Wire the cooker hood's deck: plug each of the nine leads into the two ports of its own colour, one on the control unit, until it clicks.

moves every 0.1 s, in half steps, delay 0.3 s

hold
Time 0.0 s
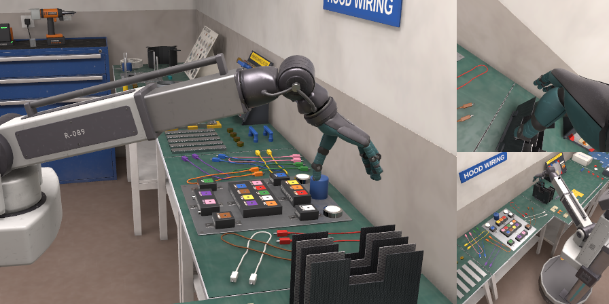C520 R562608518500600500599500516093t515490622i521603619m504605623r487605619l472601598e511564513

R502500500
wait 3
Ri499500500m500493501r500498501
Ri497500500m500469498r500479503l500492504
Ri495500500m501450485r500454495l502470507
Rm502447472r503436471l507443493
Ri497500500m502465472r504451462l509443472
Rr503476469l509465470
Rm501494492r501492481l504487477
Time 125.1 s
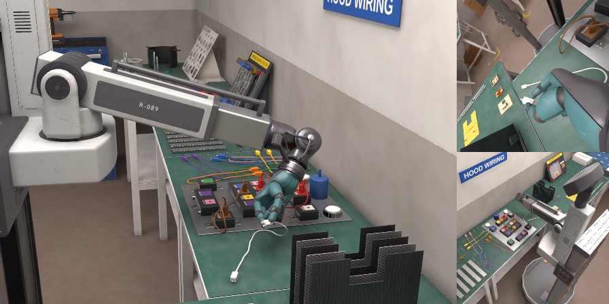C520 R526646543498531405433570524000t516537621i516561622m507533572r492529565l483530557e525607583

R513492530498500450500t501513495i502486496m500500498
R517492533498510452500t502514494i503484495
R521490537498516454500t501513495i502487496
R524490541498522456500t501514494i502485496
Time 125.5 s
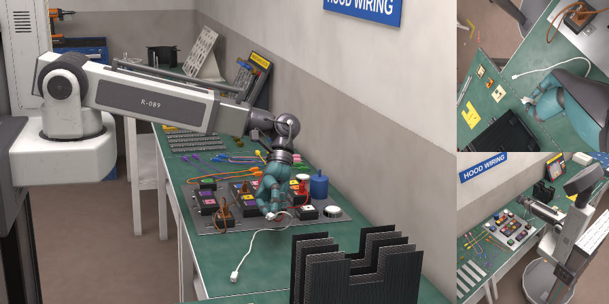C520 R529644549513525404467592519000t516537621i516560622m507533571r492529564l483530557e510600590

R526490541498528460500t501509497i501490498
R528492543498532462500t500506498i501492498
R528492543497536466500m500500501l500501502
R528494541493540474500i501493498m500500502r499501499
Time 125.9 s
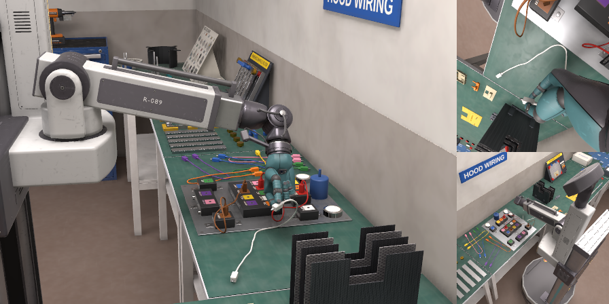C520 R532642557507521402498598520000t516538621i516561622m507533570r492529564l483530557e508598596

R525496535491544482500
R525498531488546490500
R523500525484548499500
R521502521482546505500
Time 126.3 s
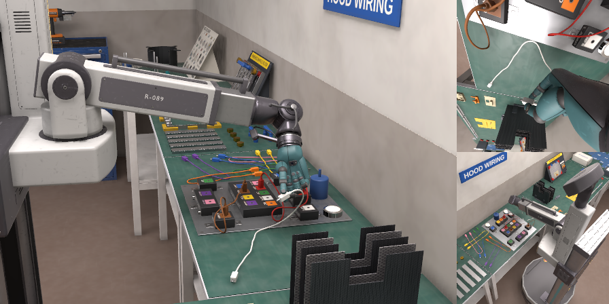C520 R537640566484518403525596513000t516536622i516560622m507533571r492529564l482531558e516598604

R519502519480544503500
R521500525481536487500t500507498i501492498r500500499l501500501
R523498533483528469500
R521498537484524461500
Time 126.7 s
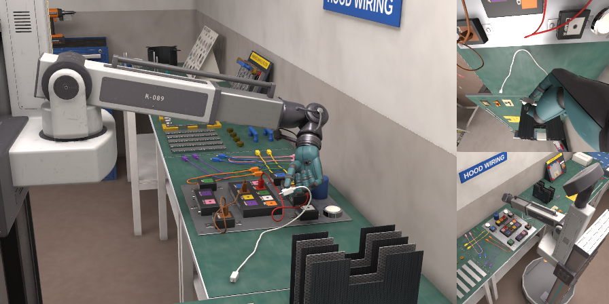C520 R540640572452506413527596492000t516536622i516560622m507533572r492530565l482531558e534602610

R521498537484522459500t501508497i502491498
R523498535484522459500t501510496i502489497m500500499
R523498535486522457500t501511496i502488497l501500500
R521500535486522457500t501513495i501486496r500500498
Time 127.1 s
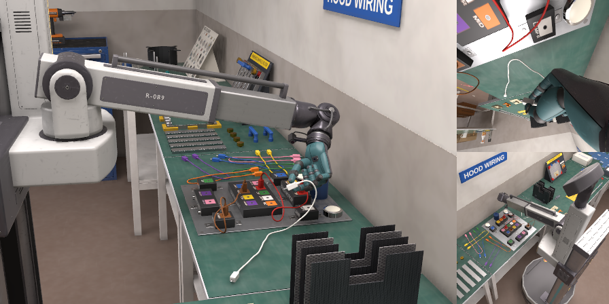C520 R544639580436509424544586473000t515536622i516560622m507533572r492530565l482531558e542604616

R519502535486522457500t502514494i502485495m500500499
R519504535488522456500t502517494i503484495l501500500
R519504533488524456500m500500499
R519506533488524456500t502516494l501500500
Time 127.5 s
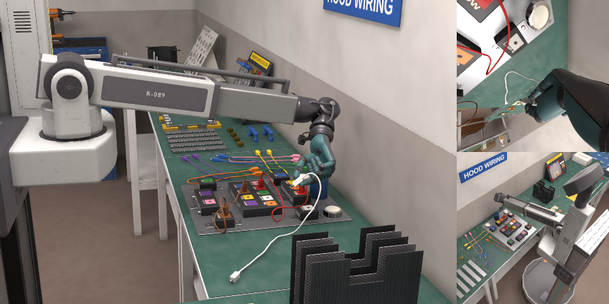C520 R549640589429526435564561454000t515536622i516559622m507533571r492529564l483531557e544602625

R517508533488522458500i502482494
R515510531488522458500
R515512529488522456500
R515518529490522456500
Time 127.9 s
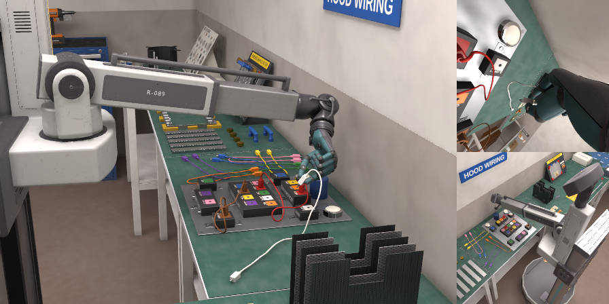C520 R553642597430544444570534438000t515537622i518560622m507533570r492529564l483531557e545602631

R515522527490520458500
R513530524491514470500
R511534518493508484500
R506524510
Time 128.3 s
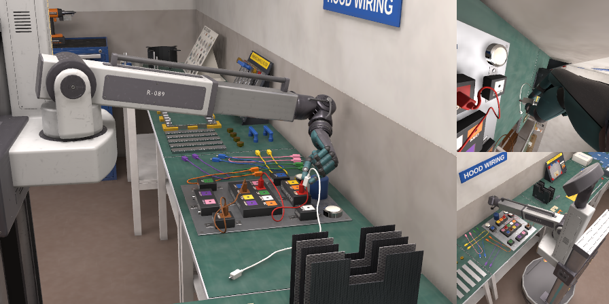C520 R556646604438561451566506425000t515537622i518560622m507533570r492529564l483531557e544605638

Rt503513495i501486496
Rt503511495i501487496
Rt502506498i500492498
Ri500493498m500500501l501500501
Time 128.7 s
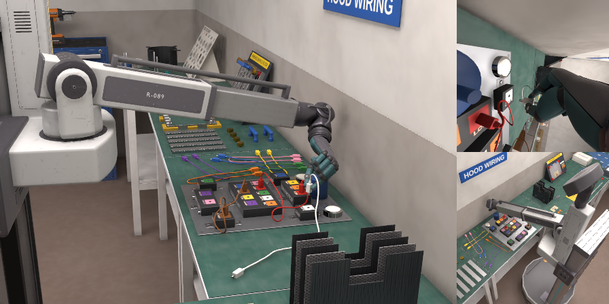C520 R557651607441564451563499423000t515537622i517560622m507533570r492529564l483531557e545610641

R502506498t501509497i500494498l501500502
R502518500500500502500m500500502r499500500
R502520500498500504500
R502510500
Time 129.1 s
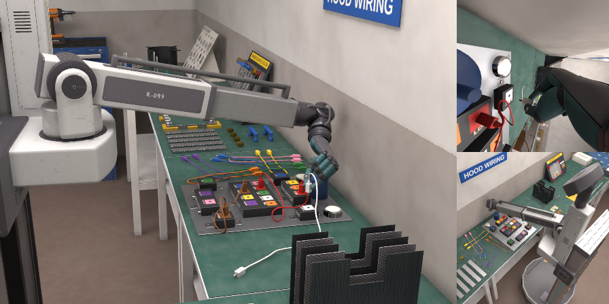C520 R557651607441564451563499423000t516535622i516559622m507533571r492529564l483531557e545610641

hold
hold
hold
hold
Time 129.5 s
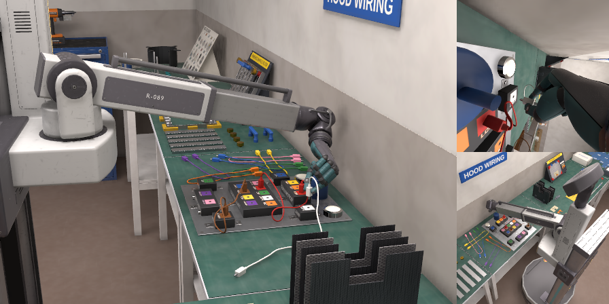C520 R557654607440562450563500423000t516536622i516560622m507533572r492529565l483531558e546613642

hold
R500510494508500494500t500507497i501492498r500500499
R498518490516500489500
R498518488
R500514490504500498500
R502512492
R502508492
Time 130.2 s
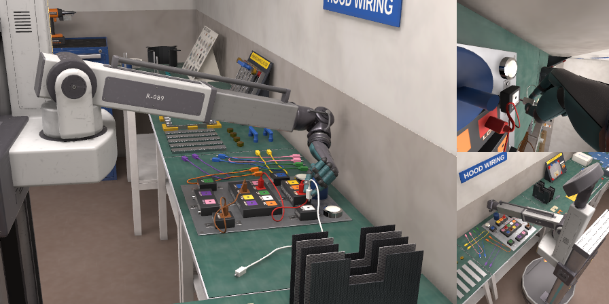C520 R557656606442568455563502423000t515536621i516560622m507533572r492529565l483531558e544613638

R502506494
R502506494
hold
R502502500
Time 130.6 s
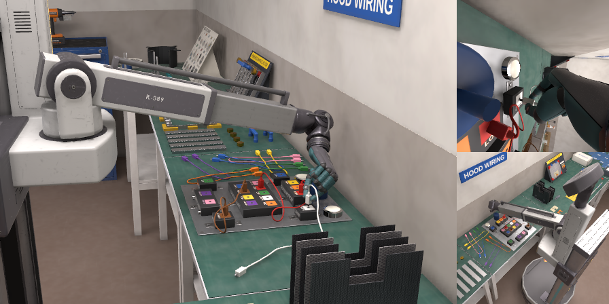C520 R557659604443568455563502423000t515536621i516560622m507533572r492529565l483531558e544614637

R502502504
R500504506
hold
R502504500t501508498i501491498
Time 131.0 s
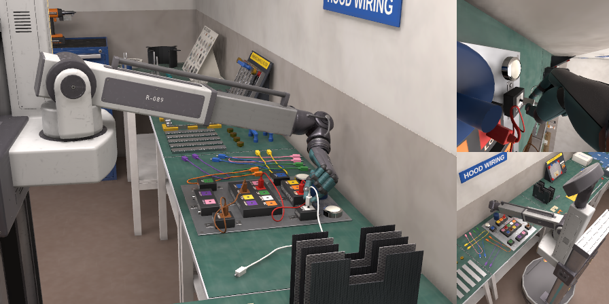C520 R557659604443568455563502423000t514536621i516560622m507533572r492529565l483531558e544615637

Rt501509497i502489497m500500499r500500498
Rt501511497i502487497l501500500
Rt502512496i502485496m500500498
Rt502514495i502484495l501500499
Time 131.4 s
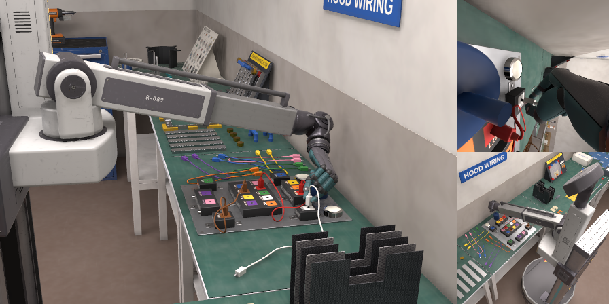C520 R557660605443568455563502423000t515537621i516560622m507533572r492529565l483531558e544615638

Rt503516494i503483495
hold
Rt503516493i503484495
R500496498t502517493
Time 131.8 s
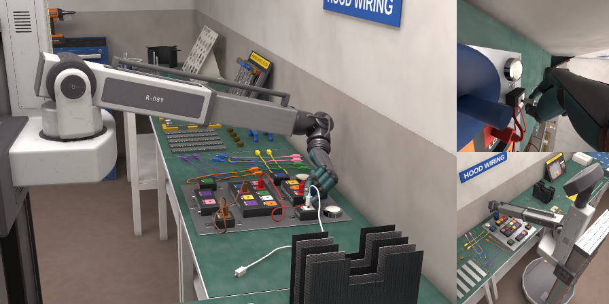C520 R557660605443568455563502423000t514536622i516559622m507533570r492529564l483531557e544615638

R502488500
R504482506t501515494i501487496
R504484510t501509497i500493498m500500499
R504490506t502508497i500494498m500500501l501500501
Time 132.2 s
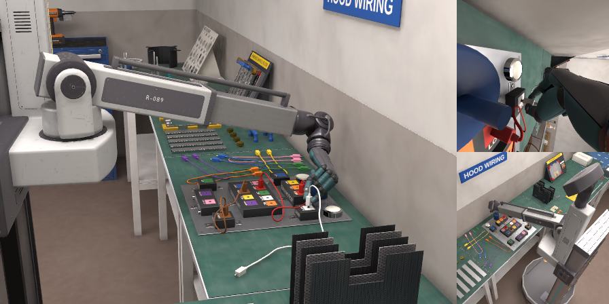C520 R557659605443568455563502423000t515536622i517559622m507533570r492529564l483531557e544614638

Rl501500502
Rm500500502
Ri501494499r499500500
hold
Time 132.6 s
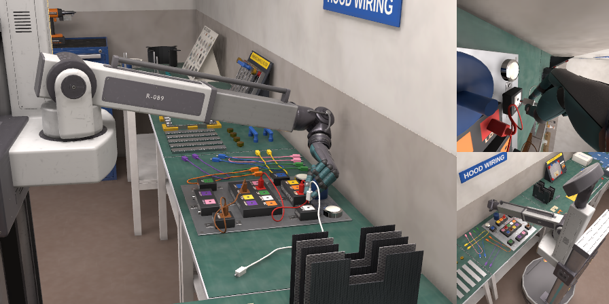C520 R558657606443569455563502423000t514535622i516559622m507533570r492529564l483531557e545612639

hold
hold
hold
R496506494502500492500
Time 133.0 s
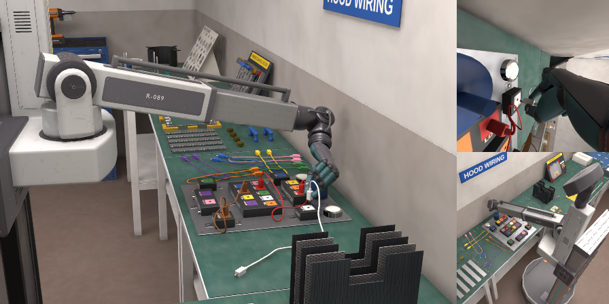C520 R558657606443568455563502423000t515535622i516559622m507533572r492529565l483531558e545612639

R494512490503500484500
R496512488504500488500
R500510488
R500508490
R500506492
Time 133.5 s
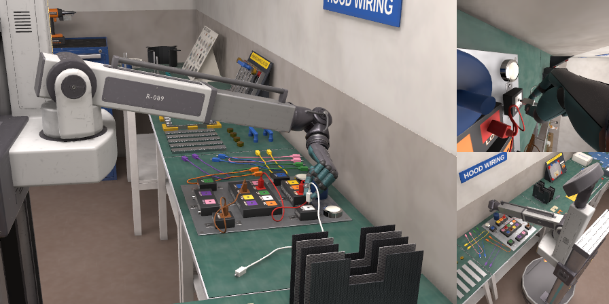C520 R557658605448573456563499423000t515535622i516559622m507533572r492529565l483531558e541613637

hold
R502504500t503510497i501493498
R502504504t503512496i501492498
R502504506t504513496i502489497m500500499r500500498l501500500
